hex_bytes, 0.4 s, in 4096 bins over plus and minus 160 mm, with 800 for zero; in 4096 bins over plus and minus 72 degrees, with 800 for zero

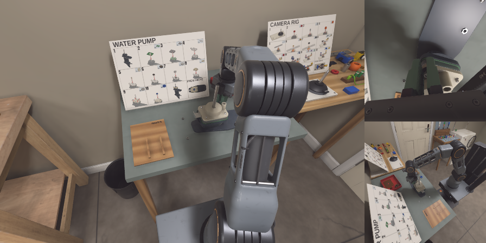R 167 492 557, -2 100 -2, 71 0 -71, 9. Base. Head -14 49. Camera 590, 0 75 66, 100 0 0

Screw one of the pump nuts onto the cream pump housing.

7F78497F58017F8AA4BDA800800800800800
